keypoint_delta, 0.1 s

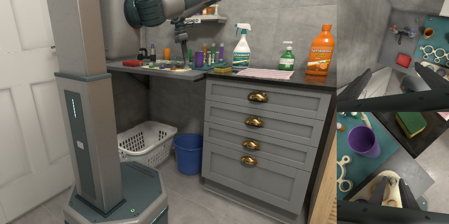R 109 168 1308, 21 98 2, 6 0 -100, 36. L -228 -241 1576, -21 95 24, 95 25 -16, 128. Base. Camera 1093, 0 35 94, 100 1 0

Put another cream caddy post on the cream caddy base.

R500490499500500500500500500 L500500500 B500500500
